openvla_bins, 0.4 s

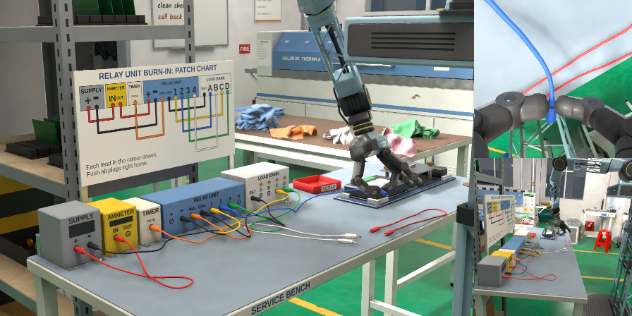R 421 97 1815, 28 96 -6, 96 -27 11, 5, tips 0 -16 157, 30 101 174, 0 12 160, -30 102 174. Base. Camera 571, -1 -98 -21

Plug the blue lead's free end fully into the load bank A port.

80 112 135 132 226 148 0 128 131 127 128 128 128 128 123 126 128 128 128 128 128 128
